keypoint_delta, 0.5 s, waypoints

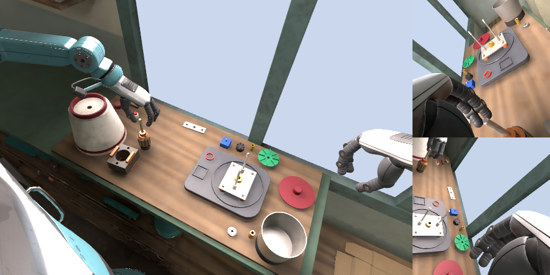R 292 362 227, 0 100 0, -31 0 95, 23, tips 15 28 124, 24 65 125, 6 66 125. L -158 529 504, 4 100 0, -99 4 12, 29, tips 15 -25 124, 24 -69 126, 6 -69 125. Base. Camera 657, 5 76 64, 100 -7 0

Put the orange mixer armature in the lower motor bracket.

R500500500t500500500m500501500 L499542489498500501507499500t500500500i500500500m500501500 B500500500
